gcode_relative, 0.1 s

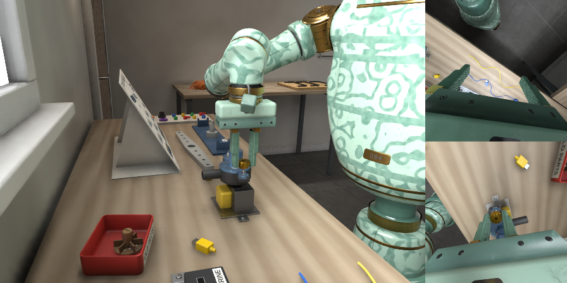R 432 -129 135, 0 0 -100, 90 -43 0, 25. L 319 249 286, -1 0 -100, -1 100 0, 110. Base. Camera 847 327 366, -57 -77 -30, -81 59 0

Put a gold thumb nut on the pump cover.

T1 G91 G1 X-0.3 Y-0.1 Z-0.8 A0.2 B0.0 C8.8 S0.0
